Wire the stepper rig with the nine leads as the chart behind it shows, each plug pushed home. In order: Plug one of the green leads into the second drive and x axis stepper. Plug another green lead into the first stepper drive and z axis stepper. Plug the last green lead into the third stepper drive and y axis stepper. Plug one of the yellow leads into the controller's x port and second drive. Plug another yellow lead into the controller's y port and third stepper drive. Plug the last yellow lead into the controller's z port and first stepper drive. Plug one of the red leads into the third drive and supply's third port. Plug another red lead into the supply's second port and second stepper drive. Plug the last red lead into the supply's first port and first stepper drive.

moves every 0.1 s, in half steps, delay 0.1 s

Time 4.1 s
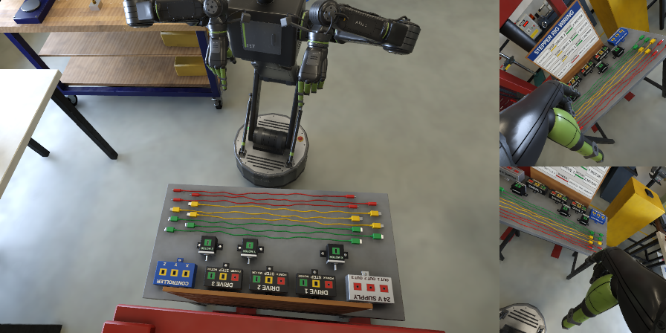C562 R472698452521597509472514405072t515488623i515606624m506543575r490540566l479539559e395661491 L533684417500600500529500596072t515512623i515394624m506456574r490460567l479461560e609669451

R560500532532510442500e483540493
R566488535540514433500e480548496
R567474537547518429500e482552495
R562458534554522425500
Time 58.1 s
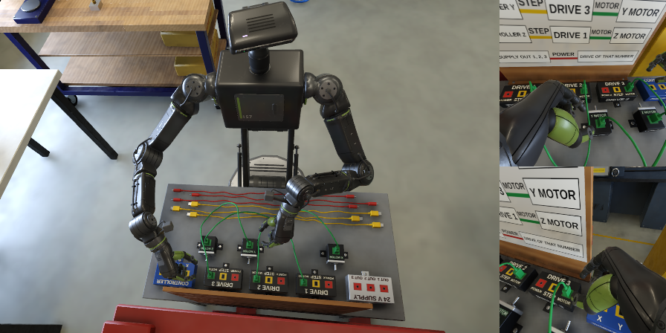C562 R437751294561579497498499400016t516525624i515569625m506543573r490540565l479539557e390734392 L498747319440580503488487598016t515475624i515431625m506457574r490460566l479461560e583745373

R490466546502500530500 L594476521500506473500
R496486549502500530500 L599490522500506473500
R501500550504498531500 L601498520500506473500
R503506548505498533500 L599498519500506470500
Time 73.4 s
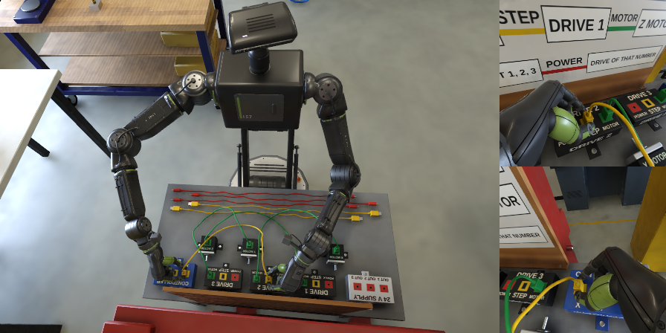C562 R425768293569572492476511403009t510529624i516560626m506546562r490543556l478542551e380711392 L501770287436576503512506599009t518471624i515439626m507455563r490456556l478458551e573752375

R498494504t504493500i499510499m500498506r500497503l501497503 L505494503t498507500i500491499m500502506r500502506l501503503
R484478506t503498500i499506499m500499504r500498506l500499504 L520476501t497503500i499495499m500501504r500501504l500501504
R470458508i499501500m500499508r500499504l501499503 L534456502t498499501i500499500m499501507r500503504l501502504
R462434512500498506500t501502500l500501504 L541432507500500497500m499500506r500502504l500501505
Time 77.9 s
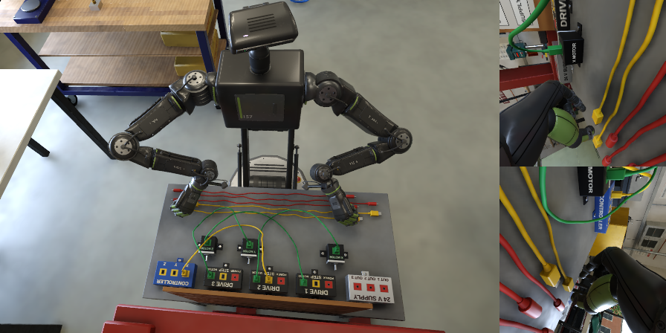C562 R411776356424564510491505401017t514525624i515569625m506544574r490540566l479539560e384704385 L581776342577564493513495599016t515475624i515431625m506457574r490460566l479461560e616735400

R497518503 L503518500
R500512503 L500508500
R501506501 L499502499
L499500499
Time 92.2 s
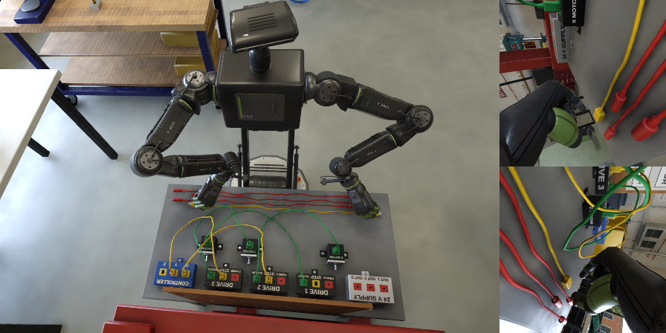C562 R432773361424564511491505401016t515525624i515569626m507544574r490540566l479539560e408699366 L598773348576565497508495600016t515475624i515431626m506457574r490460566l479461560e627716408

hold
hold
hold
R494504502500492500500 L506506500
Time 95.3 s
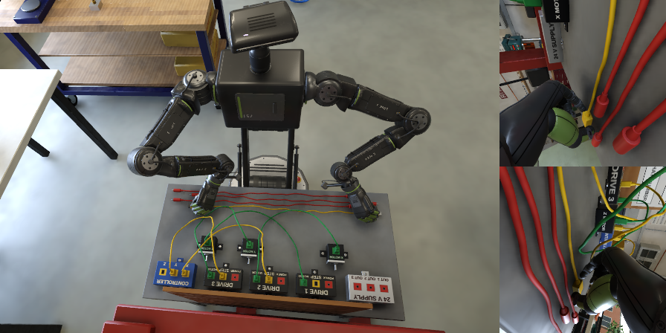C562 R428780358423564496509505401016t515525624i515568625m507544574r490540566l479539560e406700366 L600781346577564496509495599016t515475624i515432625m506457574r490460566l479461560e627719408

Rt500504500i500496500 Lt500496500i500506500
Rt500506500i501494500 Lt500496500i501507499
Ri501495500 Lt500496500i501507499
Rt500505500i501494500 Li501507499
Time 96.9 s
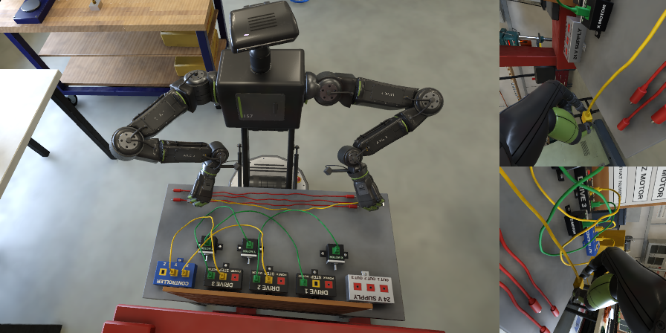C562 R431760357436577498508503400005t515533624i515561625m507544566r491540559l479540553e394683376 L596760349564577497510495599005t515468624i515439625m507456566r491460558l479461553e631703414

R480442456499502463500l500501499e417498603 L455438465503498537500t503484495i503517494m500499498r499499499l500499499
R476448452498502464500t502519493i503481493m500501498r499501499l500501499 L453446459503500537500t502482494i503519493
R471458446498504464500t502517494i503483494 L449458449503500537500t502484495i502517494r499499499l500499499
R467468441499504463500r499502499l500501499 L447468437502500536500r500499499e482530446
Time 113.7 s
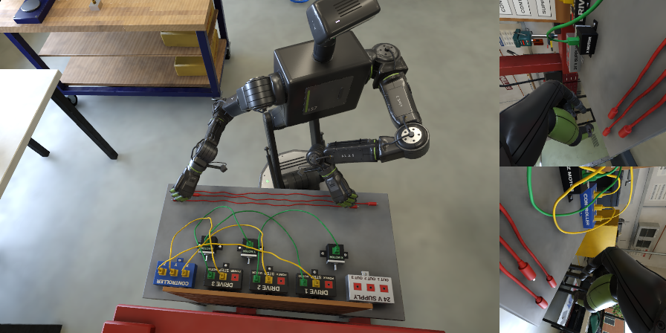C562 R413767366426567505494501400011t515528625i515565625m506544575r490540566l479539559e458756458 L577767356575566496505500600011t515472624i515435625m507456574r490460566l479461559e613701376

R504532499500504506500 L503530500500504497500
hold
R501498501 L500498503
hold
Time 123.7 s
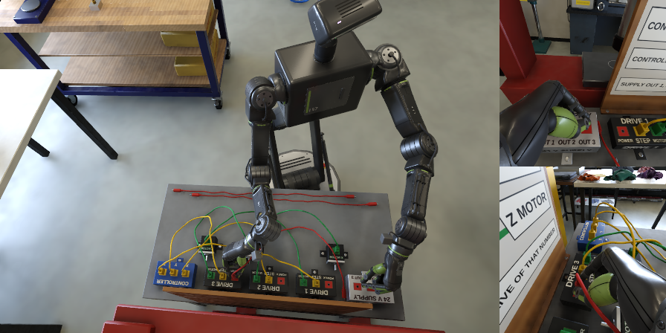C562 R470765291491579439401501517002t515535624i516559626m507545562r490543556l478542551e493763385 L575756282437577487481500598000t514459624i517450625m506457573r490460565l479461559e628724384

Lt501498499i501502499m500500497r500500497l501500497
Lm500500497r500500497l500500498
Lm500500497r500499498l500499498
R501500501
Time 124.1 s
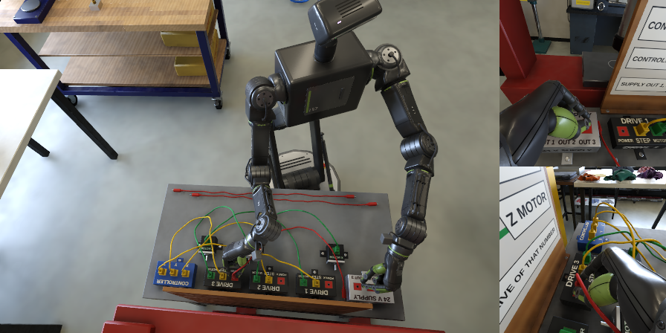C562 R470765291491579439401501516002t515535624i516559626m507545562r490543556l478542551e493763385 L575756282437577487481500598000t514460624i518449625m506457568r491460561l479460555e628724384

R501504501e489498496 Lm500499500
R501506501t501513496i502487495e487498498 Lm500500501r499499500l500500501
R501506501t501515496i503485495 Lm500500501
R501506501501500499500t501517495i503483494
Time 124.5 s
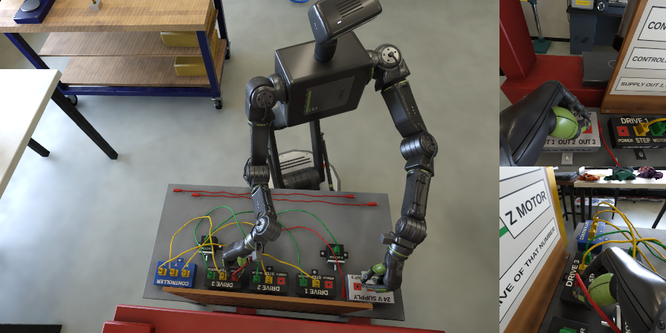C562 R470766291491579439401501517002t516535624i516558626m507545562r490543556l478542551e492763385 L575756282437577487481500598000t514460624i517449625m506456568r490459560l479459554e628724384

Rt501519493i503481493
Rt501521492i503479491
Rt502523491i504477490 Li500503499
hold
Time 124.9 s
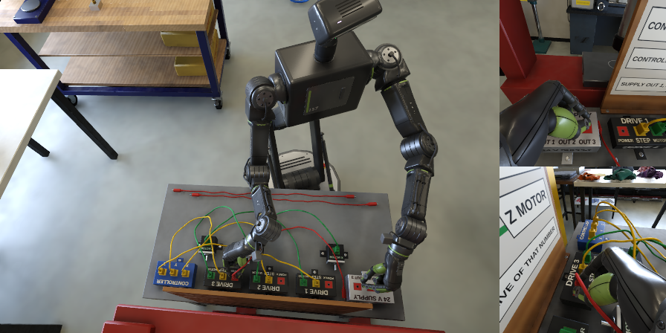C562 R470766291491579439401501517001t516536625i516558626m507545562r490543556l478542551e492763385 L575756282437576487481500598000t514460624i517449625m506456568r490459560l479459555e628724384

Rt502527488i505472487
Rt503529487i506471486 Li501503499
R501506501
R501510501
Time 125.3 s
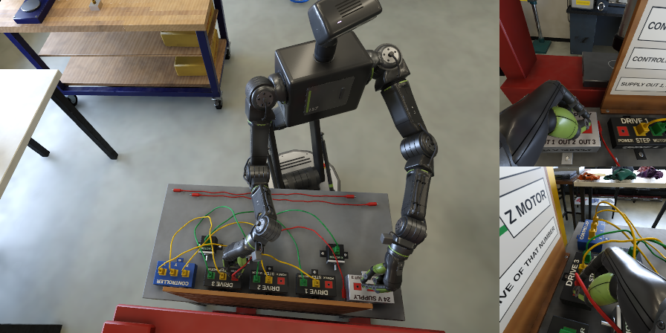C562 R470766291491579439401501517000t516536624i516558626m507545562r490543556l478542551e492763385 L575756282437576487481500598000t514460624i518449625m506456568r490459560l479459555e628724384

R503514503
R503516503 Lt500498499
R503520503
R503522503
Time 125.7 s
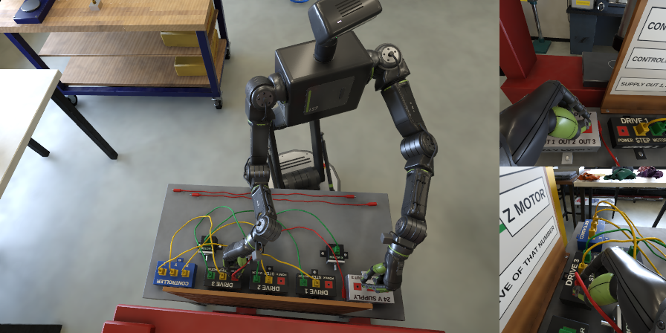C562 R470767291491579439401501517000t517537624i516558626m507545562r490543556l478542551e492763385 L575756282437576487481500598000t514460624i518449625m506456568r490459560l479459555e628724384

R503524503
R504526502
R503524500
R503520503
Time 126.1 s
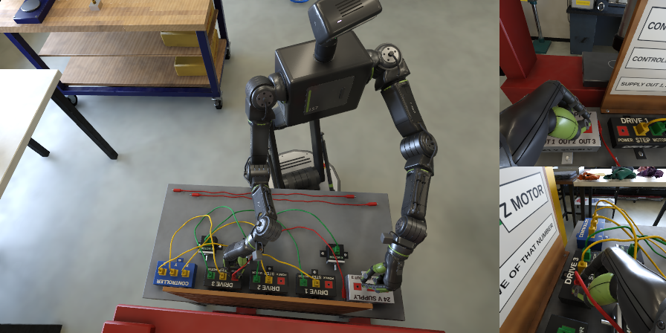C562 R471768291490578439401501517000t518537624i516558626m507545562r490543556l478542551e492764386 L575756282437576487481500598000t514461624i518449625m506456568r490459560l479459555e628724384

R503514503 Lt501497499
R501504501
R500502500
R500502500
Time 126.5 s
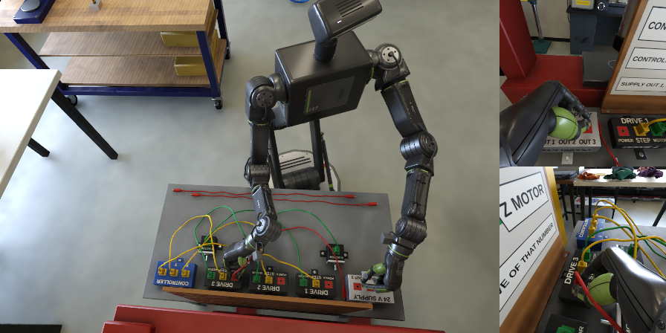C562 R471768291491579439401501517000t519537624i516558626m507545562r490543556l478542551e492764386 L575756282437576487480500598000t514460623i518449625m506456568r490459560l479459555e628724384

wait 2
R501500501t500528488m500500501
R501498501t499519492i504480491m500499503r500499502l500499501
R501496501t498503498i501496498m500499507r500498505l501498506
Rt497493500i499506500m500498508r500497507l500499505
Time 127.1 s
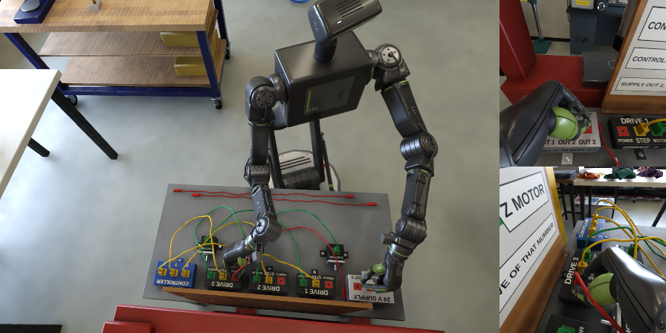C562 R471768291491579440401501517000t518536624i517559626m507544564r490542557l478541552e492764385 L575756282437577487481500598000t515460623i518449625m506456568r490459560l479459555e628724384

Rt497492500i498507500m499500509r500498507l500499504
R501494504t497492500i498506500m499500505
R503476519t499497500i499503500l500500502
R505454533501500501500i499500500m500500501r500500501l501500502
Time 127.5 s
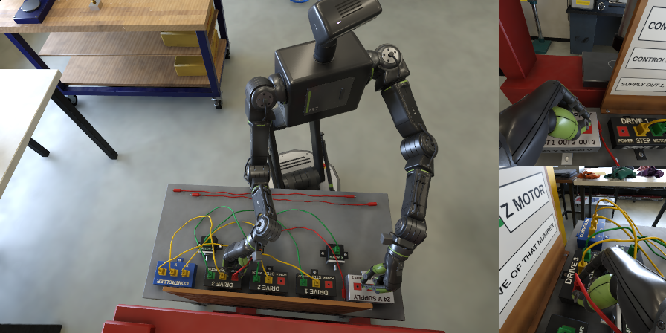C562 R471767292491580440401501516012t515528624i515566626m506544574r490540565l478540557e492764385 L575756282437577487481500598000t515460623i518449625m506456568r490459560l479459555e628724384

R507432544503496503500
R507416550505492506500
R502410554512488511500l500499501e498490483
R496414556516486512500e510490481
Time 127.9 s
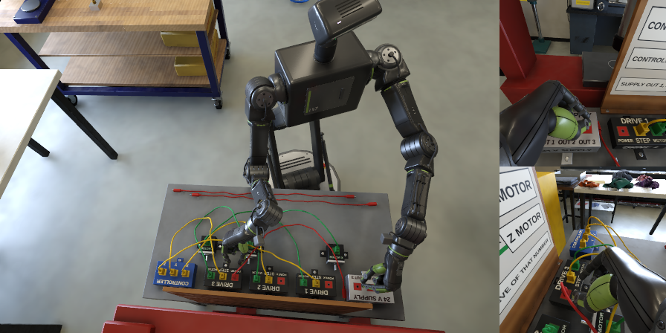C562 R472753301491581442401498512012t515528624i515565626m506543574r490540566l479540559e491764386 L575756282437577487481500598000t515460623i518449625m506456568r490459560l479459555e628724384

R485434559519482515500e502494490
R475460557523478517500e493502504
R466480552526476520500e495508512
R464490547524476521500e500512518
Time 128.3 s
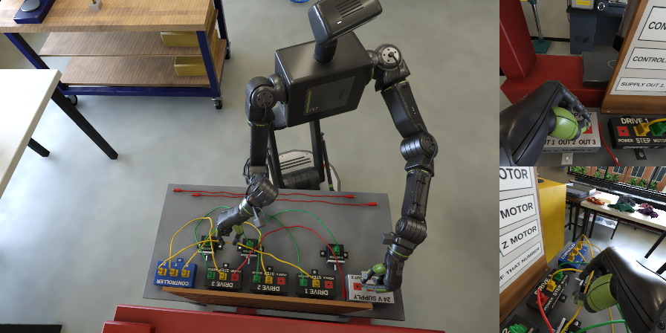C562 R468741314489588454401485496011t515528624i515565626m506543574r490540566l478539559e491763384 L575756282437576487481500598000t515460623i518449625m506456568r490459560l479459555e628724384

R465496545523478520500e493512522
R465500545524478519500e489510523
R465500545524476519500e487510525
R466498543523476520500e491512524
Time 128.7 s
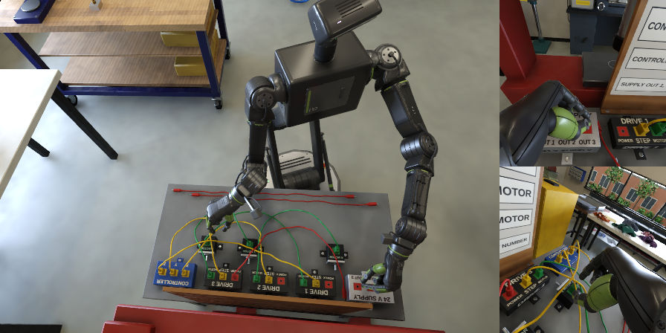C562 R459741324483593468407474475011t515528624i515565626m506543574r490540566l478539559e490765389 L575756282437577487481500598000t515460623i518449625m506456568r490459560l479459555e628724384

R465498545523476520500e489510523
R465500545524478519500e491510524 Li500503499
R466500543524478519500e490508525
R467500545524478519500e493512525
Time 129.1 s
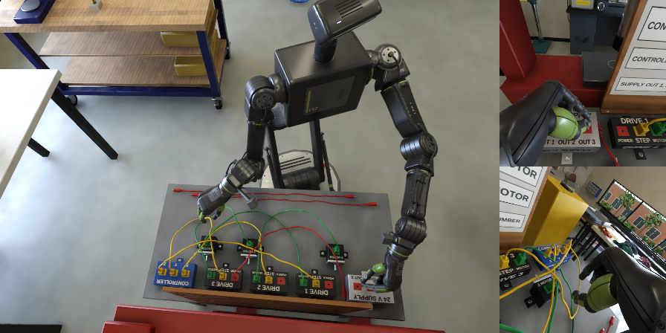C562 R451742333474595481417468454011t515528624i515565626m506543574r490540566l478539559e487768394 L575756282437577487481500598000t514460623i518449625m506456568r490459560l479459555e628724384

R466502546523476520500e482510531
R467506545523476520500
R466510543523476520500
R466512543524478519500
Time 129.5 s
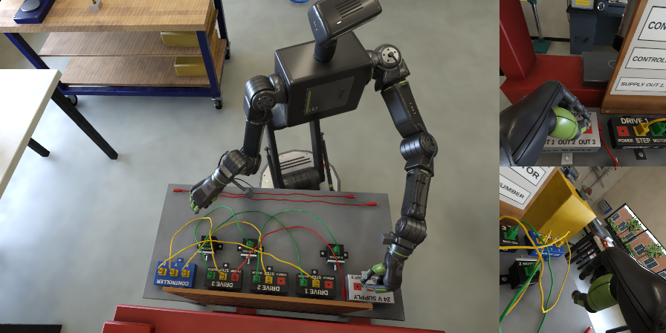C562 R443743343463592492432467434011t515528624i515565626m506543574r490540566l478539559e483770402 L575756282437576487481500598000t514460623i518449625m506456568r490459560l479459555e628724384

R468516542524478519500
R468522539524476519500
R471526536522476518500
R472528538523478520500
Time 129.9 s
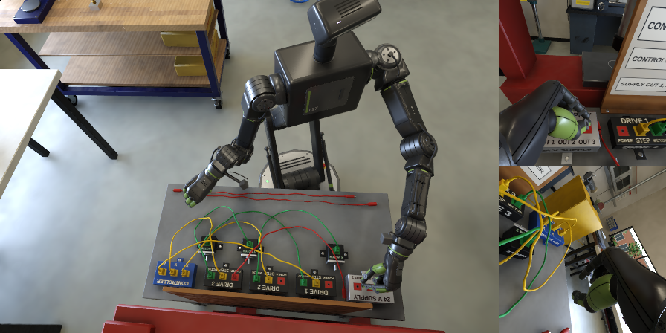C562 R435748352451587501450472418011t515528624i515565626m506543574r490540566l478539559e475771415 L575756282437577487481500598000t514460623i518449625m506456568r490459560l479459555e628724384

R474532537523478520500
R476536537524476519500
R483542539523476517500
R493548541523476517500
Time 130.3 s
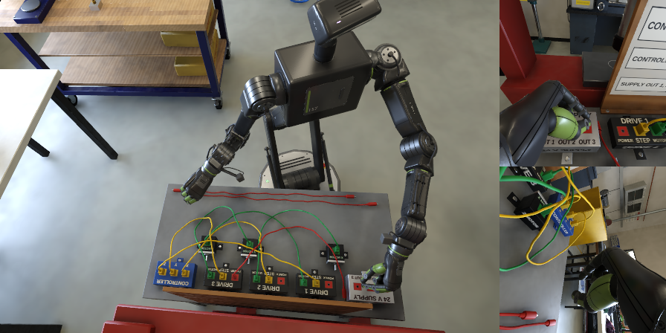C562 R429755359438578506469482407011t515528624i515565626m506543574r490540566l478539559e470770434 L575756282437577487481500598000t514460623i518449625m506456568r490459560l479459555e628724384

R509556543523476520500e499470608
R523564544523478520500e489456611
R527560540519482515500e487452591
R526550533515484511500e487458567
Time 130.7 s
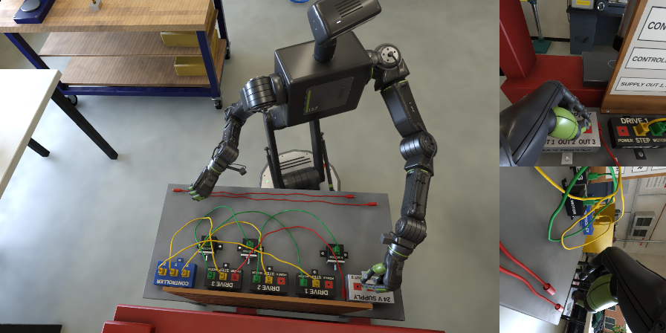C562 R430766367428569507485494401011t515528624i515565626m506543574r490540566l478539559e470764457 L575756282437577487481500598000t514460623i518449625m506456568r490459560l479459555e628724384

R519528518508490506500e491474535
hold
R501498501
hold
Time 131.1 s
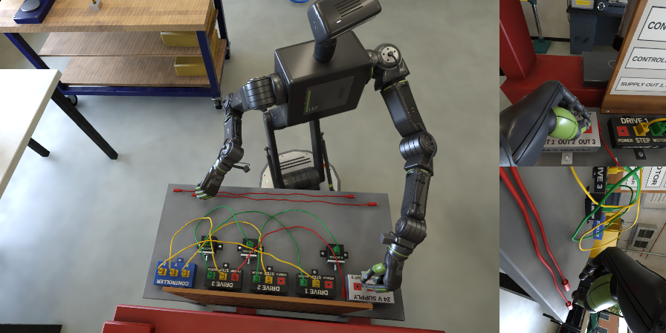C562 R433773371423564506493501400011t515528624i515565626m506543574r490540566l478539559e468758466 L575756282437577487480500598000t514460623i518449625m506456568r490459560l479459555e627723384

L501496504499502499500
L498494507496510493500t501501500i500499500m500500502r500500502l500501501
L494492508492520488500t500507501i499491501m500500504l500500502
L491492511490526482500t500511501i498486501m500500506r500499503l500500502
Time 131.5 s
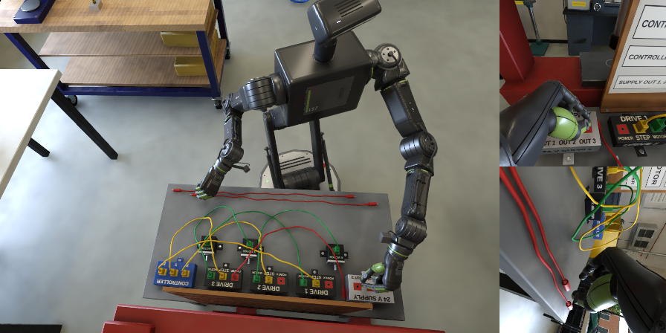C562 R433773371424564506493501400011t515528624i515565626m506543574r490540566l478539559e468758466 L575756282438578488484502599000t515461624i518449625m506456568r490459561l478460555e628723384

L491492511488528481500i498488500r500500502l500500502
L489490512487530479500r500500502
L489490512487530479500l500500501
L491490511490530480500i499499500r500500502
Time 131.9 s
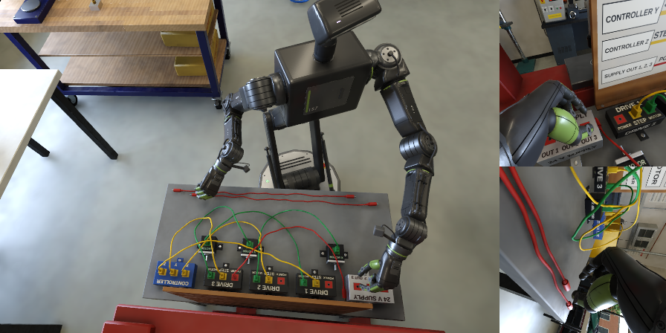C562 R433773371424564506493501400011t515528624i515565626m506543574r490540566l478539559e468758466 L573755284448585493505511599010t514471624i516436626m506456574r490459564l478460558e626721383

L491490511490530480500r500501501l501500501
L489490512487530479500r500501501
L489492512487530479500r500501501l501501501
L489492512488530481500
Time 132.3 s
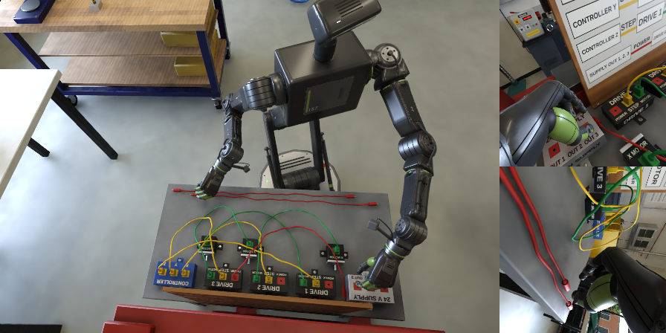C562 R433773371424564506493501400011t515528624i515565626m506543574r490540566l478539559e468758466 L570754286463593496533518593011t515472625i515435626m506456574r490459566l479460559e624719382

L491492514488530481500
L489496515487530479500t500499500
L488500513489530478500
L485504513490530480500
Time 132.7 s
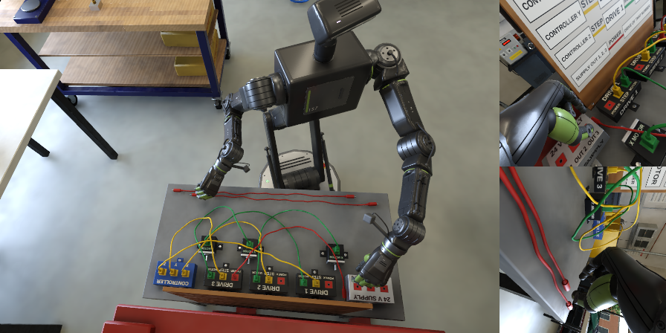C562 R433773371424564506493501400011t515528624i515565626m506543574r490540566l478539559e468758466 L568753289477597494555519581011t515471625i515435626m506456574r490460566l479461559e622717380

L485508513488530481500
L486512515487530479500
L486516515487530479500
L485518516488530481500e491488492
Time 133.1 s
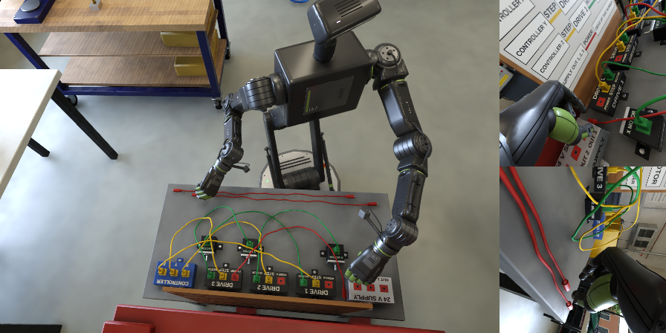C562 R433773371424564506493501400011t515528624i515565626m506543574r490540566l478539559e468758466 L566755291489599490573515567010t515471624i515435626m506456574r490460566l479461559e619716379

L484520515490530480500e490480495
L485520513489530478500e488480495
L484520515488530481500e490480495
L488518513490526482500e492486497
